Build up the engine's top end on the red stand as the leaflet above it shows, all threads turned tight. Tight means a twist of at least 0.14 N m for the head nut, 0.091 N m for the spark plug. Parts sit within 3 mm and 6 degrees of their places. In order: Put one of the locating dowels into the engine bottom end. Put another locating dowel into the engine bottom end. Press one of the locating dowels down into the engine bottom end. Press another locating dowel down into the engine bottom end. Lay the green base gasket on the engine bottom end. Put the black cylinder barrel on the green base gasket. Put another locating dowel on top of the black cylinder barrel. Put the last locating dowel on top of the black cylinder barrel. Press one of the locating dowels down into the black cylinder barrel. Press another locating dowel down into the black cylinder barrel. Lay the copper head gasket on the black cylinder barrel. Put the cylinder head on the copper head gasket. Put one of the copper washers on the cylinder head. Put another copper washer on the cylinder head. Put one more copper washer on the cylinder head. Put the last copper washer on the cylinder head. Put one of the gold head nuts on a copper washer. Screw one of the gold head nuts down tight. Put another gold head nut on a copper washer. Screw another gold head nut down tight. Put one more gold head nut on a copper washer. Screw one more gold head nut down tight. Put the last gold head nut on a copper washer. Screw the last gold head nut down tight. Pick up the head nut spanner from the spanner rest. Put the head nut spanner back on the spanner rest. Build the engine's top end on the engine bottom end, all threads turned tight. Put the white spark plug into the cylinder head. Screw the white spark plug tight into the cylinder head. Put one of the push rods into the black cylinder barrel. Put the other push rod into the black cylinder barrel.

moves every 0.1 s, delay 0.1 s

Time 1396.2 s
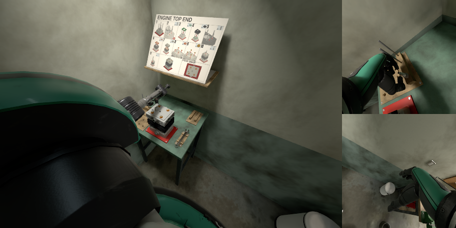C545 R644536224501600500568499573096t515488623i521606624m504606625r487607622l472604602e603553158 L464652420500600499583500445012t517473606i518434608m506457574r490460566l479461559e458577329 E543545

L500507500
hold
hold
hold
hold
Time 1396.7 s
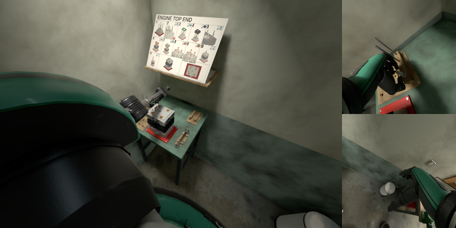C545 R644536224501600500568499573096t515488623i521606624m504606625r487607622l472604602e603553158 L464655420500600499583500445012t517473606i518434608m506457574r490460566l479461559e462576330 E543545

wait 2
L499500500
L499502500
L499503500
L500504500
L500504500499500501500
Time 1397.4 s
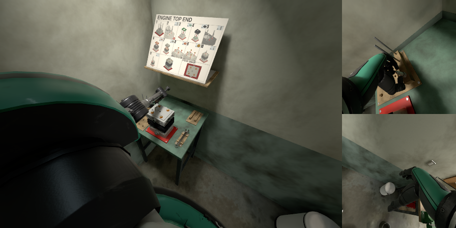C545 R644536224501600500568499573096t515488623i521606624m504606625r487607622l472604602e603553158 L464655420500600500583500445012t517473606i518434608m506457574r490460566l479461559e463576330 E543545

hold
L501501500
hold
Lt500495500i500505500
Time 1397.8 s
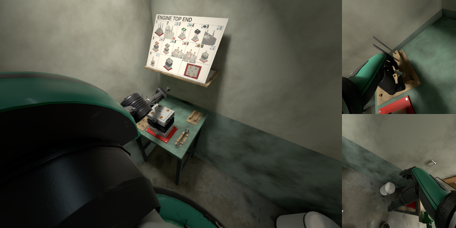C545 R644536224501600500568499573096t515488623i521606624m504606625r487607622l472604602e603553158 L464657420499600499583500445012t517473606i518434608m506457574r490460566l479461559e465574331 E543545

hold
Li500505500
Li501505500
Lt501499500i501505500
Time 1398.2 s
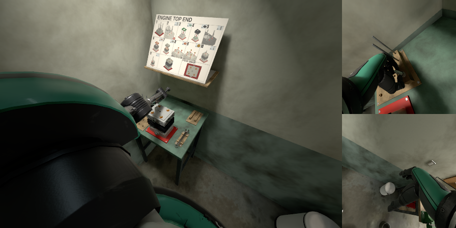C545 R644536224501600500568499573096t515488623i521606624m504606625r487607622l472604602e603553158 L464657420499600499583500445006t517468606i518438608m506457574r490460566l479461559e466574331 E543545

Lt501498500i501505499
Lt500497500i500505500
Lt500496500i500503500
Lt500499499i500502499m500499499r500500499
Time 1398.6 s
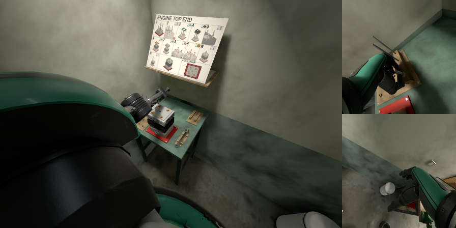C545 R644536224501600500568499573096t515488623i521606624m504606625r487607622l472604602e603553158 L464657420499600499583500445001t518466606i519444608m506457574r490460566l479461559e466574331 E543545

Lt500497498i501504497m500500498r500500497l500500498
Lt500495497i501506496m500500497
Lt501495497m500500497r500500497l500500497
L500498500t501494498i501507497m500500497r500500497
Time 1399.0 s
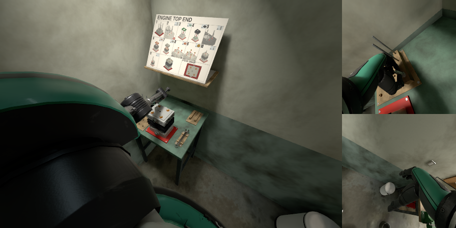C545 R644536224501600500568499573096t515488623i521606624m504606625r487607622l472604602e603553158 L464657420499600499583500445000t517466606i519445608m506457572r490460564l479460558e466574331 E543545

L500496500m500500497r500500497l501499498
L500494500t500495498i501506497m500500497r500500497l501499498
L500490500t500497499i501504498m500500497r500500497l500499498
L500487499i501503498m500500497r500499498l500500498
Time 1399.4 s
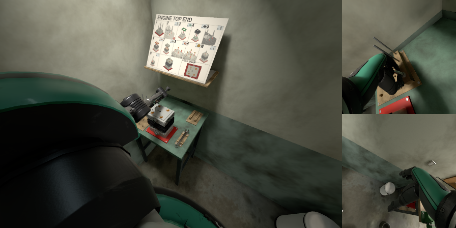C545 R644536224501600500568499573096t515488623i521606624m504606625r487607622l472604602e603553158 L464655420499600499583500445000t518466606i519445608m506457568r490460561l479460555e464575330 E543545

L500484499m500499498l500500499
L500486500m500499500r499498500
L500489500
L500493500
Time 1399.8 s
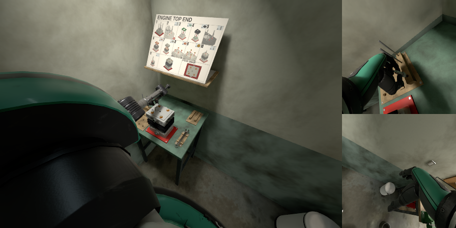C545 R644536224501600500568499573096t515488623i521606624m504606625r487607622l472604602e603553158 L464650420499600499583500445001t518466606i519445608m506456566r490459559l479459553e458576329 E543545

hold
hold
hold
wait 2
L497494495501501500500
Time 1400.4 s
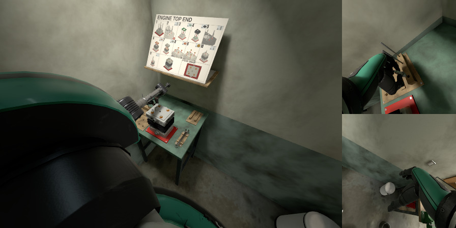C545 R644536224501600500568499573096t515488623i521606624m504606625r487607622l472604602e603553158 L464648420499600499583500445001t518466606i519445608m506456566r490458559l479459553e457577329 E543545

L494486489501504501500
L490475480501507501500l500500501e449507485
L490466473501510501500t501496498i501504498
L492460468500513502500i501505497m500500499r500500499l500500499
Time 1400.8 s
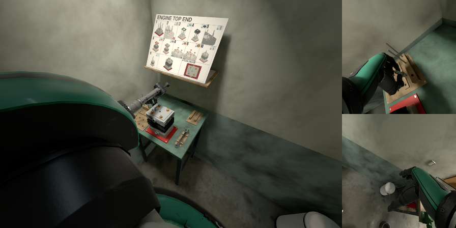C545 R644536224501600500568499573096t515488623i521606624m504606625r487607622l472604602e603553158 L462643416498600500580502441001t518466606i519445608m506456566r490458559l478459553e446579325 E543545

L497458468500514502500t501495498m500500498r500499498l500499498
L504459469499515501500i500506497m500500497
L511460471498515500500t501494497r500499498
L518461472498516499500i501506496l501500499
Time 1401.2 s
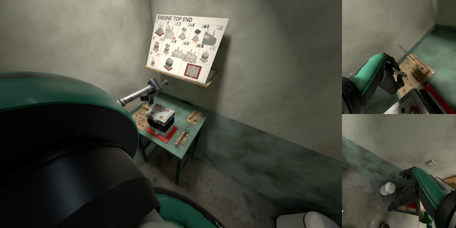C545 R644536224501600500568499573096t515488623i521606624m504606625r487607622l472604602e603553158 L461627403495600502568504427000t518466606i519445608m506455564r490457557l478458552e424575319 E543545

L523461473498516499500e480481497
L528465473498516498500m500499499e487484499
L532470473499516498500e493490500
L531481471499515498500e495496498
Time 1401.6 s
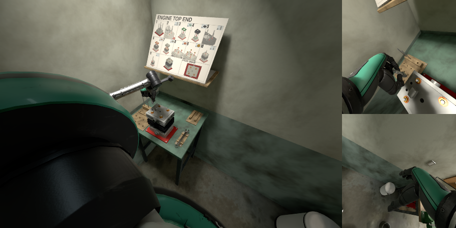C545 R644536224501600500568499573096t515488623i521606624m504606625r487607622l472604602e603553158 L469612392497600501550502413000t518465606i519445608m506455563r490457556l478458551e416567317 E543545

L526493471499514499500e495500496
L517507475498511499500e495503493
L509517482499507499500e495504492
L503519490499503500500
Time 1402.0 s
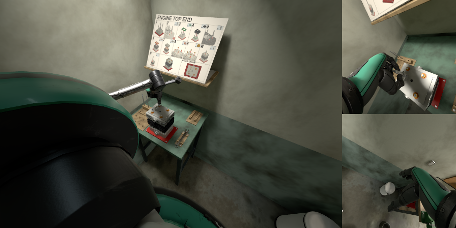C545 R644536224501600500568499573096t515488623i521606624m504606625r487607622l472604602e603553158 L480608380499600500532500405001t518465606i519445608m506455562r490457556l478458551e413567315 E543545

L501515496499501500500
L500507500
hold
hold
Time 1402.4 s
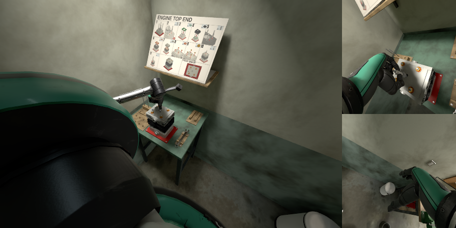C545 R644536224501600500568499573096t515488623i521606624m504606625r487607622l472604602e603553158 L481614378499600499529499404001t518465606i519445608m506455562r490457556l478458551e413568314 E543545

hold
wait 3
L500500500501500500500
L500501500502500500500
L499502501502500501500
